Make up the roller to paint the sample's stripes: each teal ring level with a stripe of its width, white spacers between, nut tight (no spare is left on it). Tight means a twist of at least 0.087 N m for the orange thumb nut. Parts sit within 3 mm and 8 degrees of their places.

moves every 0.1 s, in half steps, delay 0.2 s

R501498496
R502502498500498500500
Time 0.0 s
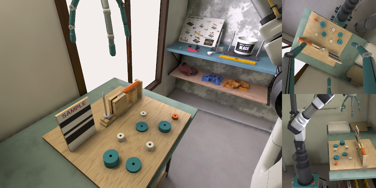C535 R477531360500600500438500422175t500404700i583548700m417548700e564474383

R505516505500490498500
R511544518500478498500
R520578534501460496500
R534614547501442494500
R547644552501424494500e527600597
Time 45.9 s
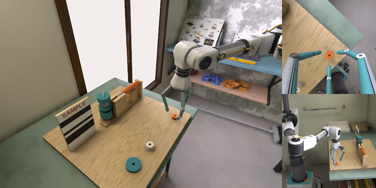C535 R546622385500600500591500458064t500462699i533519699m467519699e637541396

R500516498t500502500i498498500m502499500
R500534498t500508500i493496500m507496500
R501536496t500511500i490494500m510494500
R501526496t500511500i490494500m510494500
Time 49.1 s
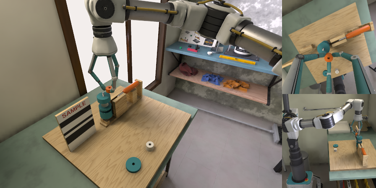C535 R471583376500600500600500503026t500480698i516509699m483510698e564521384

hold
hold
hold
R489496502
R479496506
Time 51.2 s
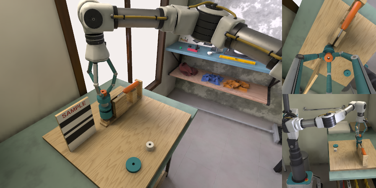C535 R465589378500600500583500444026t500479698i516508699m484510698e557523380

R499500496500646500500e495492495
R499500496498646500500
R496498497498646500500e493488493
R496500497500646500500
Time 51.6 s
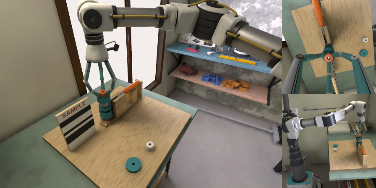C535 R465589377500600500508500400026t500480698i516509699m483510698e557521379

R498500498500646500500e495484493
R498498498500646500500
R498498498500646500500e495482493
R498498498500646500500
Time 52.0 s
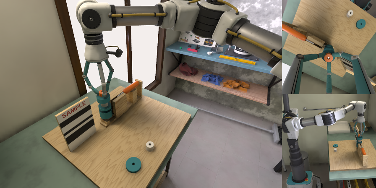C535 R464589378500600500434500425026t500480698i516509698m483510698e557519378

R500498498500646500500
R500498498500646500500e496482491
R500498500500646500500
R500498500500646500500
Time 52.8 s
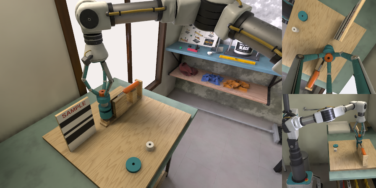C535 R464589378500600500427500569026t500480698i516509699m483510698e556513376

R502498498500646500500e499474486
R503498496500646500500
R505498497500646500500
R503498496500644500500e496480487
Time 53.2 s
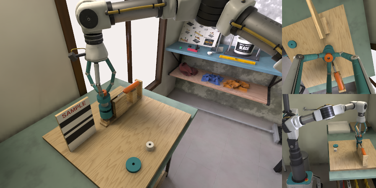C535 R464589378500600500499500600026t500480698i516509699m483510698e556509374

R503498496500634500500
R503498496500616500500
R503498496500580500500e494486489
R501498496
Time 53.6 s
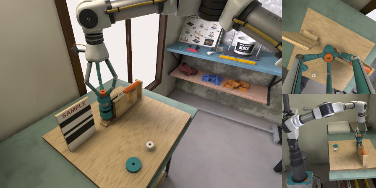C535 R465589378500600500569500572026t500480698i516509699m483510698e556504372

hold
hold
hold
hold
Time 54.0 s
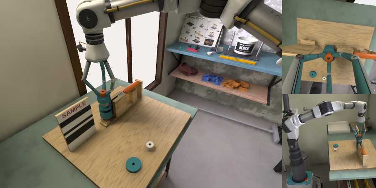C535 R465589378500600500585500552026t500480698i516509699m483510698e556502371

R501498496502498500500t500507498i488493495m511493496
R501498496500496500500t500502500i496498499m504498499
R501498496500494500500t500499500i501500500m499500500
R500498498500488500500t500499500i501501500m499501500
R500498498500464500500t500498500i501501500m499501500
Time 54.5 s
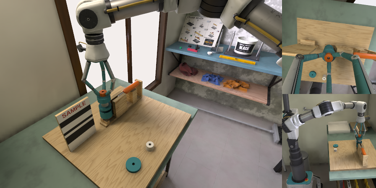C535 R465589378500600500585500552027t500479698i516509698m483510698e556502370

R501498496500436500500t500498500i502501500m498501500
R501498496500404500500t500498500e500524512
R501498496502382500500t500499500i502501500m498501500
R501496496502368500500i503502500m498501500
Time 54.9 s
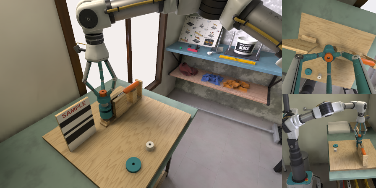C535 R465589378500600499572500570032t500476698i519511699m481511699e556503371

R501498496502364500500t500499501i503502501m498501501e497528514
R500498498500362500500t500498501m498501501
R500498498500362500500
R501498496500360500500i501500500e498530512
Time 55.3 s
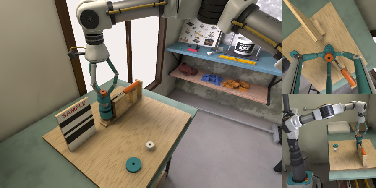C535 R465589378500600500509500600038t500475699i522513699m478513699e557507374

R500498498500360500500t500499500
R501498496500360500500e499524508
R501498496500360500500
R501496496500360500500
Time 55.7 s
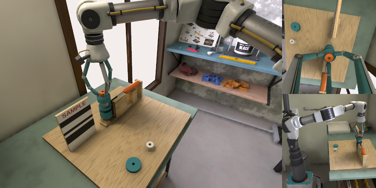C535 R465589378500600500437500578040t500473699i523513700m477513700e557511376

R501498496500360500500e495522505
R500498498500360500500
R500498498502362500500
R501498496502362500500e499522506
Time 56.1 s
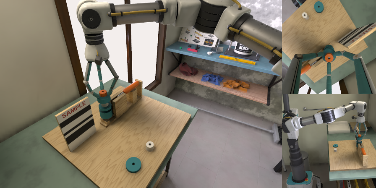C535 R465589378500600500402500522040t500473699i523513700m477513700e557515377

R501498496500360500500
R501498496500360500500e494514501
R501498496500360500500
R501498496500360500500
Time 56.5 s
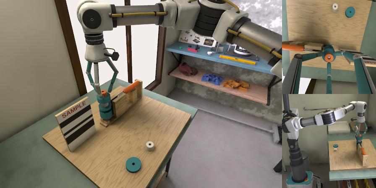C535 R465589378500600500420500440040t500473699i523513700m477513700e557518378

R501498496500360500500
R500498498502360500500e496514501
R501498496500362500500
R501496496502374502500
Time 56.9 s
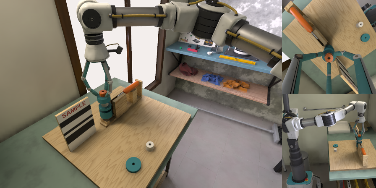C535 R465589378500600500484500401040t500473699i523513700m477513700e557520379

R501496496500390500500
R500498498500424500500
hold
hold
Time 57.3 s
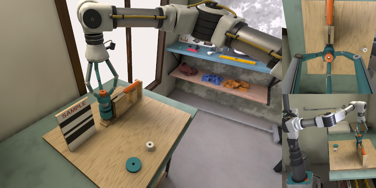C535 R465589378500600500549500413040t500473699i523513700m477513700e557522379

hold
hold
hold
R501498496500502500500t500502500i497499500m503498500
R499498496500504500500t500505500i495498500m504497500
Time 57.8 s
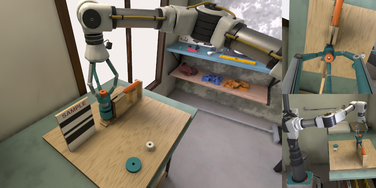C535 R465589378500600500559500419040t500473699i523513700m477513700e557523379

R499498496500506500500i495498500m504497500
R499498496502512500500t500505500i497498500m503498500
R501498496502536500500t500503499i495497498m505497498e498492498
R501498496502564500500t500508497i489494496m511494496
R501498496500596500500t500509497i487493496m512493496
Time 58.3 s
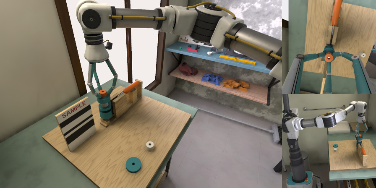C535 R464589378500600500557500417030t500478699i519511700m482510700e556523379

R501498496500618500500e499488496
R501496496500632500500
R500496498500638500500
R500498498500638500500t500509497i486492495m513492495e499490496
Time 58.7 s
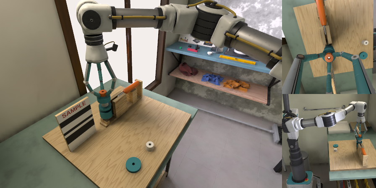C535 R464589378500600500516500401026t500480698i517510699m484509699e557521379

R501498496500640500500t500511497i484491494m515491495
R501496496500640500500t500512497i483491494m516490495
R501496496500640500500e499484496
R501496496500640500500m516491494
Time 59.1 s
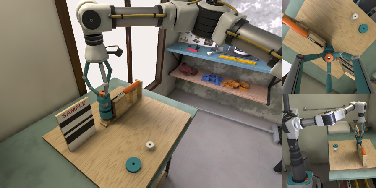C535 R464589378500600500444500417026t500480698i517510699m484509699e557519378

R501498496500640500500
R501498496500640500500
R501498496500640500500e496482491
R501498496500638500500
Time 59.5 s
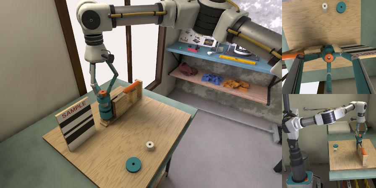C535 R464589378500600500402500479026t500480699i517510699m484509699e557516378

R500496498500638500500t500511497m515491495
R500498498500640500500e496484491
R500498498500640500500
R502498498500640500500e496476487
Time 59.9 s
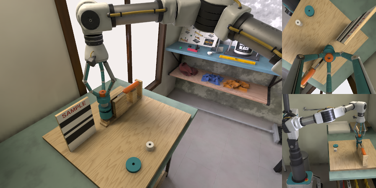C535 R464589378500600500415500553026t500480699i517510699m484509699e557513377

R503498496500640500500
R500498498500640500500
R500496498500640500500t500510497i484491495e494480487
R500498498500640500500
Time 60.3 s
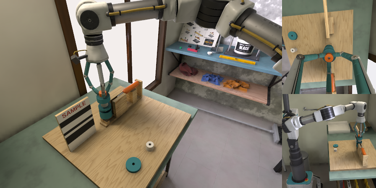C535 R464590378500600500466500594026t500480699i517510699m484509699e557510375

R501498496500638500500
R501498496500628500500e493480484
R500498498500610500500
R500498498500576500500i485492495m514492495
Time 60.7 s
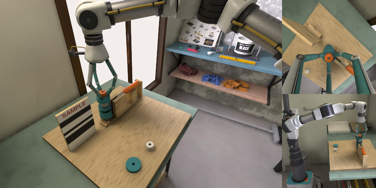C535 R464590378500600500541500591026t500480698i517510699m484509699e556506373

hold
hold
hold
hold
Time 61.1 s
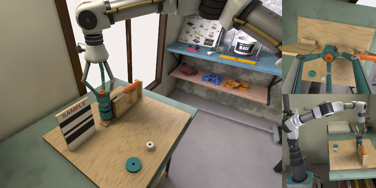C535 R464590378500600499584500555026t500480699i517510699m484509699e556503371

hold
R503498496500498500500t500508498i489494496m511494496
R503498496500496500500t500503499i496498499m504498499
R501498496502494500500t500499500i501500500m499500500
R501498496502488500500t500499500i501501500m499501500
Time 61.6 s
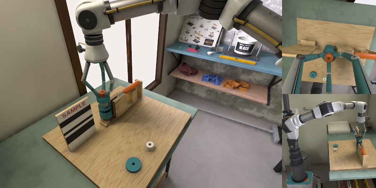C535 R464590378500600499586500552026t500480699i517510699m484509699e556503371

R501498496500464500500t500498500i502501500m499501500
R500498498500434500500t500498500i502501500m498501500e497514506
R500498498500402500500t500496500i503501500m497502500
R500496498500380500500t500498500i504502500m496503500
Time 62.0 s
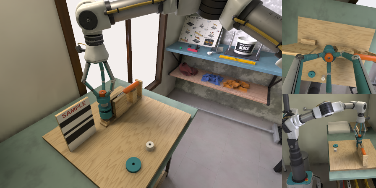C535 R464590378500600500582500558030t500478699i519511699m482510699e556504371

R501496496500366500500
R501498496500360500500t500499501e501532514
R500496498500358500500m499501500
R501496496502358500500e500524510
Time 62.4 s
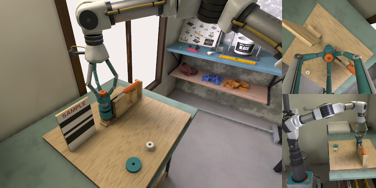C535 R464590378500600500536500593039t500475699i523513700m478513699e556507373

R501496496500358500500
R501498496500356500500e499524508
R501500496500356500500
R500498498500358500500
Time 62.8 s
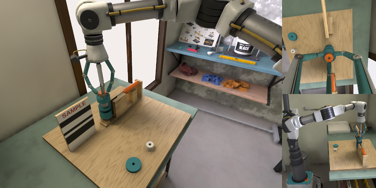C535 R464589378500600500460500591041t500474700i523513700m477513699e557511375

R501498496500358500500e497526507
R500496498500358500500
R500496498500358500500e499518506
R502498498500356500500
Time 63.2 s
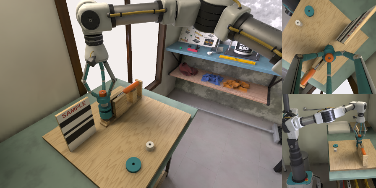C535 R464590378500600500411500545041t500474700i523513700m477513699e557515377

R501498496500356500500
R501498496500356500500e495520503
R501498496500358500500
R501496496500358500500e498514502
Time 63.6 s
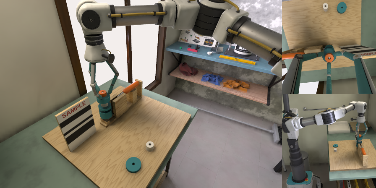C535 R464589378500600500405500469041t500474700i523513700m477513699e557518378

R501496496500358502500
R500496498502358502500
R501498496502358500500e496514501
R500498498502358500500
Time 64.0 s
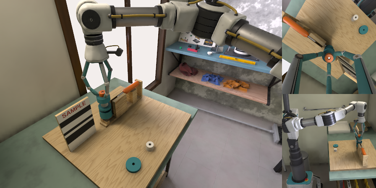C535 R464589378500600500464500407041t500474700i523513700m477513699e557520379

R501496496500368500500
R501496496500386500500
R502498498500422500500
R500498498
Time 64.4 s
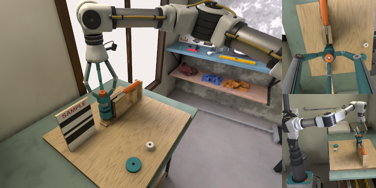C535 R464589378500600500531500405041t500474700i523513700m477513699e557522379

hold
hold
hold
hold
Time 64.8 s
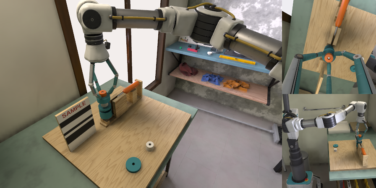C535 R464589378500600500567500426041t500474700i523513700m477513699e557524380

R501498496500502500500t500503500i497499500m502499500e498496498
R501498496500504500500t500506500i496498500m504498500
R501498496500506500500i496498500m504498500
R501500496500512500500t500503500i496498500m504498500
R500500498500536500500t500504499i495497499m505497499
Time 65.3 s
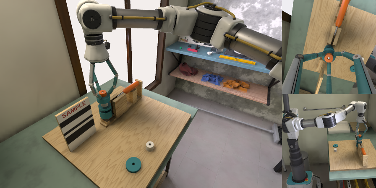C535 R464589378500600500567500426035t500477700i521512699m479512699e557523379

R500500498500566500500t500509497i489494496m511494496
R500500498500600500500t500514495i484491494m516490494e498494498
R501498496500622500500t500511496i486492495m513491495
R501498496500634500500t500510497
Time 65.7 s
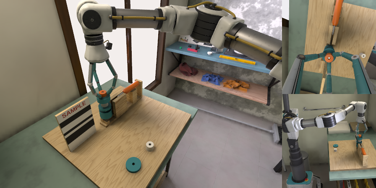C535 R464590378500600500554500416027t500481699i518510699m482511699e557523379

R501498496500640500500t500511497i485492495m514490495e499486496
R501498496500642500500t500512497i483492495m515490495
R501498496500642498500i483491494
R501498496500642498500e497488493
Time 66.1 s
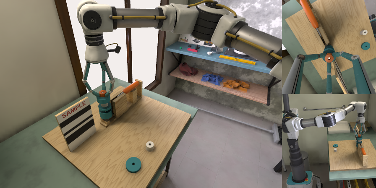C535 R464590378500600500488500401026t500482698i517510699m483511699e557521379

R500498498500644500500t500511497i485492495m514491495
R500498498500644500500i486493495m513491495e497482493
R501498496500644500500t500510497i487493496m512492496
R501498496500642500500t500509497
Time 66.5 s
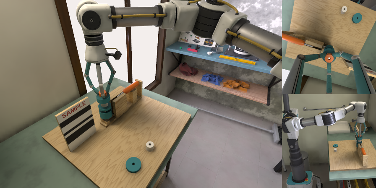C535 R464590378500600500421500438026t500482699i517510699m483511699e557519378

R501498496500642500500e497486493
R500498498500642500500i487494496
R500498498500644500500e496478489
R500498498500644500500t500510497i486493495m513491495
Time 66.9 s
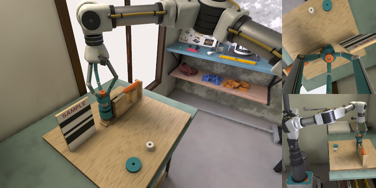C535 R464590378500600500401500512026t500482699i517510699m483511699e557516377

R500498498500644500500
R502498498500642500500e498480489
R503498496500642500500t500511497i485492495m514491495
R500498498500642500500
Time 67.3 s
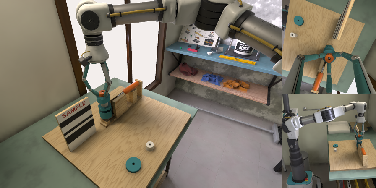C535 R464590378500600500438500579026t500482698i517510699m483511699e557512376

R501498496500644500500m514490495e494480487
R500498498500644500500
R501498496500642500500m513491495
R501498496500630500500e493480484
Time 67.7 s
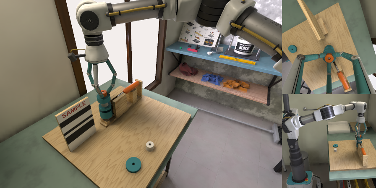C535 R464590378500600500512500599026t500482699i517510699m483511699e556509374

R500498498500612500500
R501498496500578500500
hold
hold
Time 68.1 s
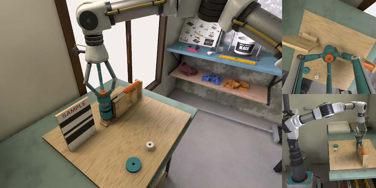C535 R464590378500600500575500566026t500482699i517510699m483510699e556505372

Rt500510497i486493495
hold
hold
R500498498500498500500t500508498i489494496m510493497
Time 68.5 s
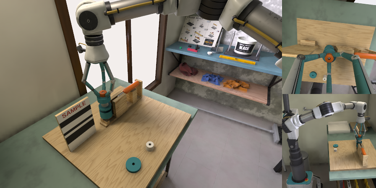C535 R464590378500600500586500551026t500482699i517510699m483510699e556504371

R500498498500496500500t500503499i496498499m503498499
R500498498500494500500t500499500i501500500m499500500
R500498498500488500500t500499500i501501500m499501500
R501498496500462500500t500498500i502501500m499501500
R501498496500430500500t500498500i502501500m499501500e499514506
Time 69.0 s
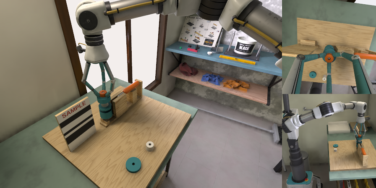C535 R464590378500600500585500553028t500481699i518511699m482511699e556504371

R501498496502398500500t500496500i503502500m497502500
R501496496502374500500
R501498496502360500500t500497500i502501500m498501500e501532516
R500498498500354500500t500498500i502500500
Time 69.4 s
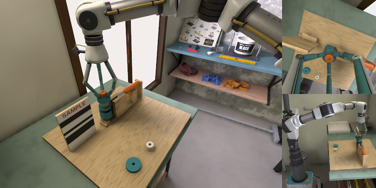C535 R464590378500600500565500576034t500477699i520512699m480512699e556505372

R500496498500352500500m499500500e498528512
R503498496500352500500i501500500
R500496498500352500500
R503498496500350500500e498526510
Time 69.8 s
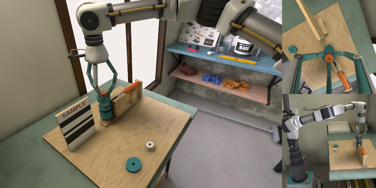C535 R464590378500600500503500600039t500474699i522513699m478513699e557510375

R500496498500350500500t500499500
R501498496500350500500
R501498496500352500500e497524506
R501498496500352500500
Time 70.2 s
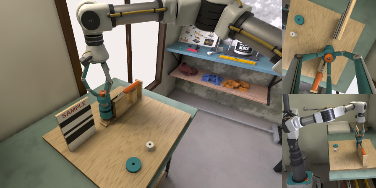C535 R464590378500600500429500571040t500474699i523513699m477513699e557513377

R501498496502352500500
R501498496502350500500e495518503
R500498498500350500500
R500496498500350500500
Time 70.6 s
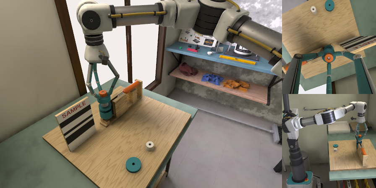C535 R464590378500600500401500487041t500473699i523513699m477513699e557517378

R501498496500350500500e499520504
R500496498500350500500
R501498496502352500500
R501496496500352500500e496518501
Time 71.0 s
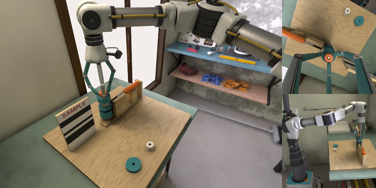C535 R464590378500600500434500425041t500473699i523513699m477513699e557520379

R501498496500352500500
R500496498500350500500e498510500
R501498496500350500500
R501498496500352500500
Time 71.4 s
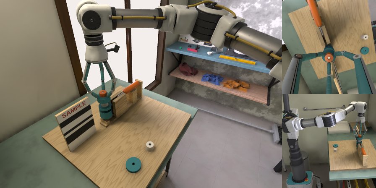C535 R464590378500600500520500402041t500473699i523513699m477513699e557522379

R501498496500364502500e498510502
R500496498502382502500
R500496498502420502500
R500496498502456500500
